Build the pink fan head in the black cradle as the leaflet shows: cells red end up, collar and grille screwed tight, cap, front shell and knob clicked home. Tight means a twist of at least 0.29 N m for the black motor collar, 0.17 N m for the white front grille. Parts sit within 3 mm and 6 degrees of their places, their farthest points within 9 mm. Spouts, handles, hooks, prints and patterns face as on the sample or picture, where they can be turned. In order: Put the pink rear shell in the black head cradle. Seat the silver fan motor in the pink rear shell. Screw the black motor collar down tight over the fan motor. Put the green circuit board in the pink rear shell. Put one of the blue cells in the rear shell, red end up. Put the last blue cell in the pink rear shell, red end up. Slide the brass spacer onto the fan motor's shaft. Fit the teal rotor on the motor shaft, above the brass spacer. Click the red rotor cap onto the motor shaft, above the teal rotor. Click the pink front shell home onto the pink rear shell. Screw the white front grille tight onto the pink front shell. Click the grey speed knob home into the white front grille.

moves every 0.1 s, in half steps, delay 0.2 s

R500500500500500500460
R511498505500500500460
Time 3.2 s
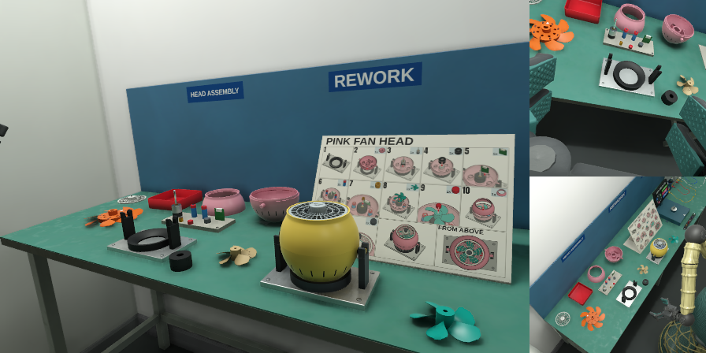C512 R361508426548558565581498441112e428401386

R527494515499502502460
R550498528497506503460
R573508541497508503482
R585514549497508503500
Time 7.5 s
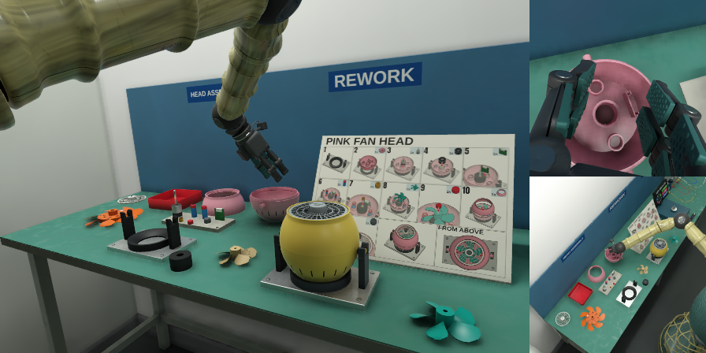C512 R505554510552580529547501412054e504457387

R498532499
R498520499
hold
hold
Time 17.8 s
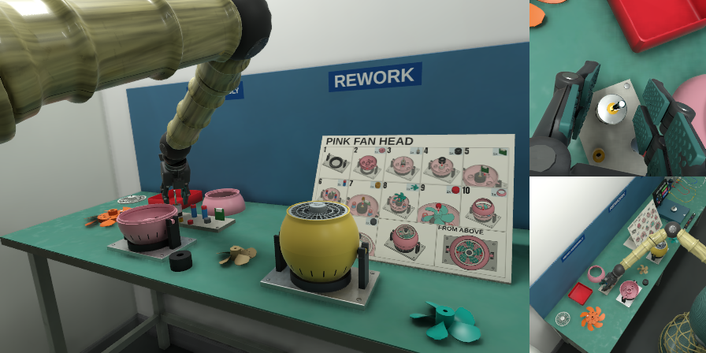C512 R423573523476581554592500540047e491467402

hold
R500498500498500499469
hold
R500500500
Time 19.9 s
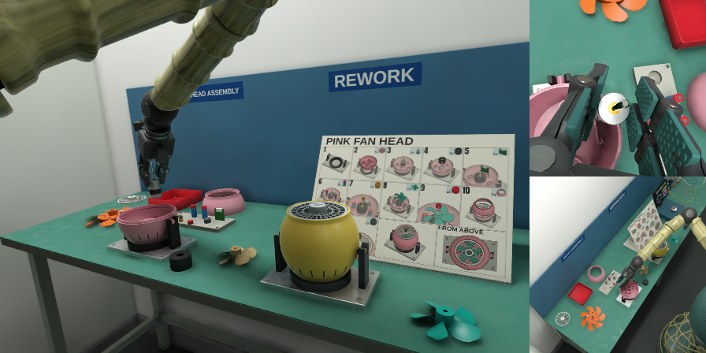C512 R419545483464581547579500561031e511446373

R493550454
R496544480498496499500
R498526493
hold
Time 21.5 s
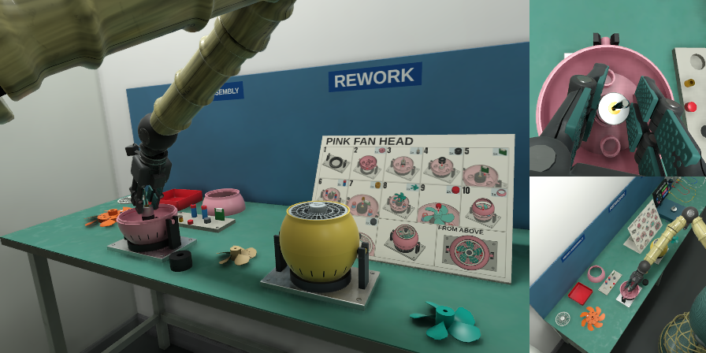C512 R417560472461581543575500566031e514451373

R500520500
R498510499
hold
R500500500
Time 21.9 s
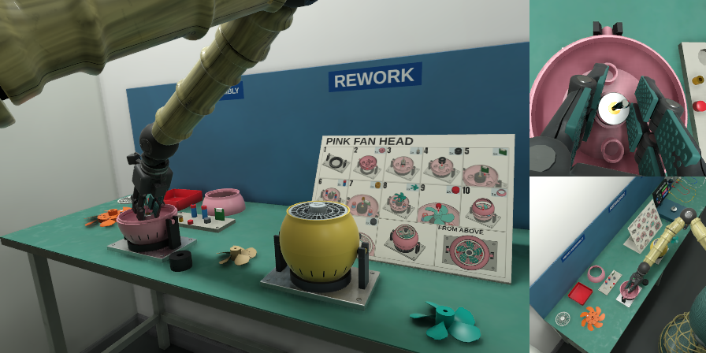C512 R417564472461581543575500566031e514454375

hold
R500500500499500502511
hold
hold
hold
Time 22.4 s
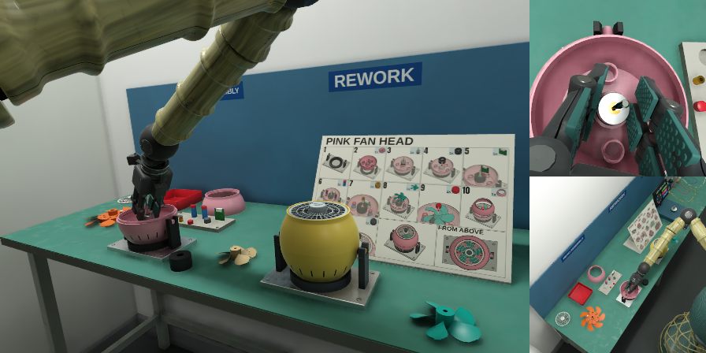C512 R418564472460581543575501566036e514454375

hold
hold
R500480500
R501458498501498498500
R510446488495490494500
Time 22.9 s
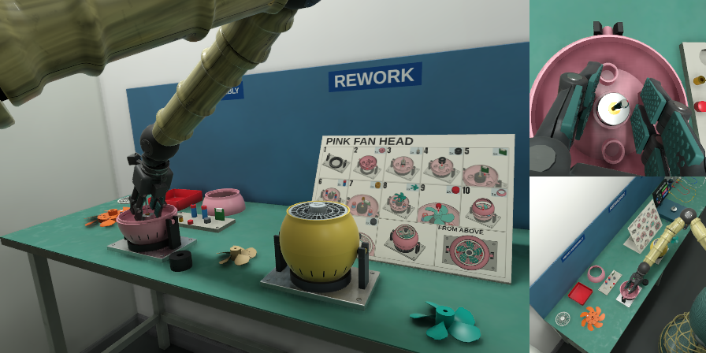C512 R417564472460581543575501566042e514453374

R518448474490478491524
R525460468489470488500
R528474465490468486500
R528486465488468486500
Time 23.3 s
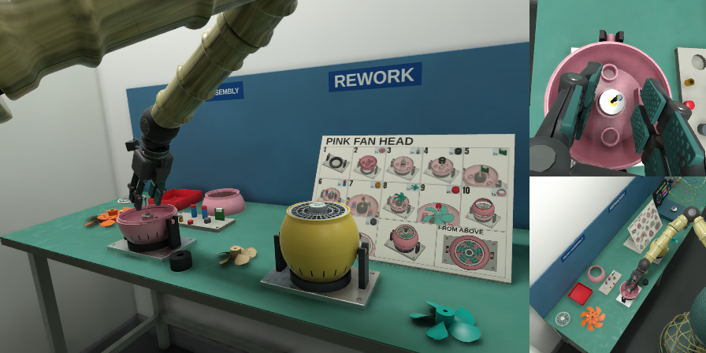C512 R420553468460585536567500574050e518452367

R528492463488466484500
R528498463491466483500
R528502463491468483500
R528504465491468483500
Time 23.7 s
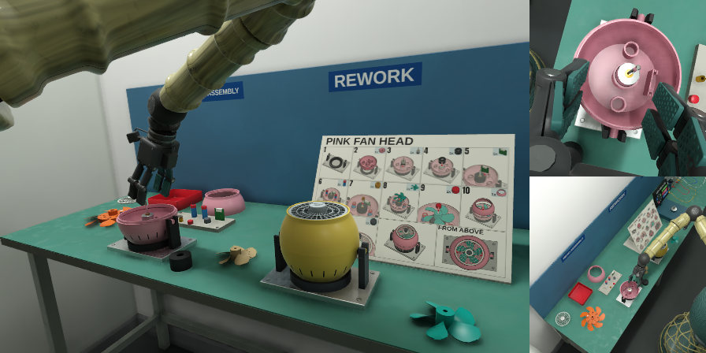C512 R427550460463591520547500588066e522454363

R530506465493466481500
R530510465495466482500
R528512463495466482500
R528516465496468480500
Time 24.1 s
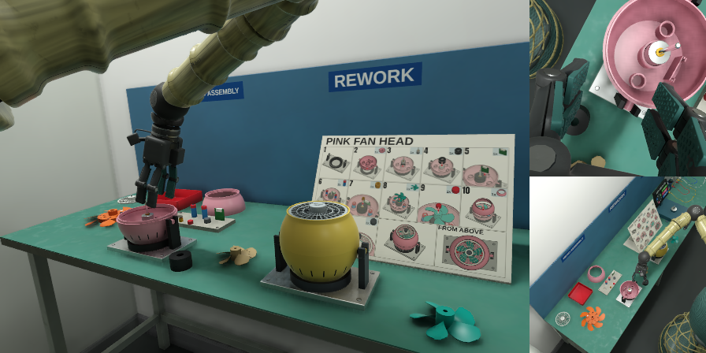C512 R433551453473596507524500597066e522453362

R530522465498468480500
R530528465500468481500
R527534466500468481500
R526548468501470482500
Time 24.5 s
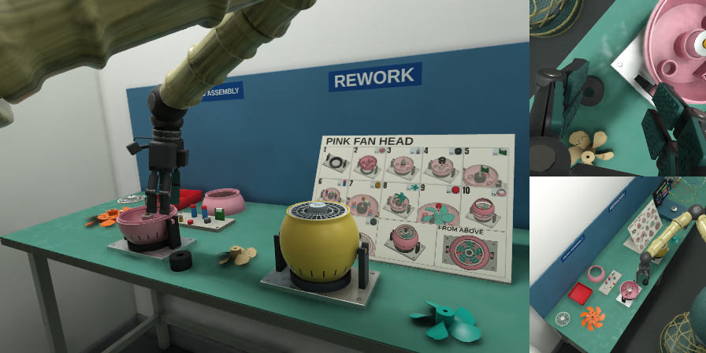C512 R440555445485599500499500600066e522451361

R523560472503472482500
R517558480502482488500
R507546490500492494500
R501526496
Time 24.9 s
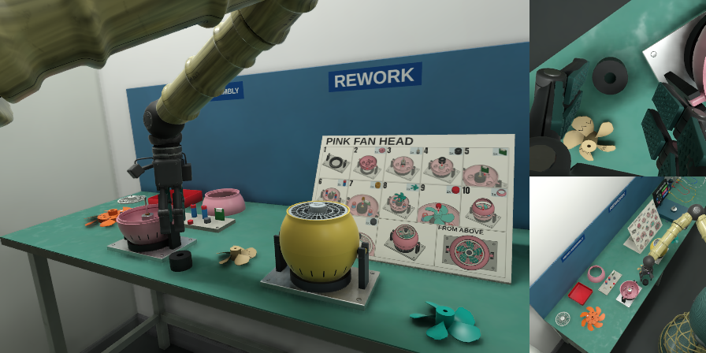C512 R445566438498600500477500597066e522453363

hold
R500500500
hold
R500504500
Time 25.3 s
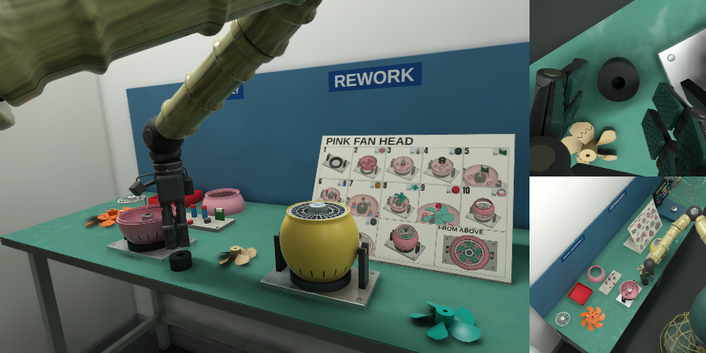C512 R446571437500600500475500597066e522454364

R500516500
R500532500
R499544502
R499546502
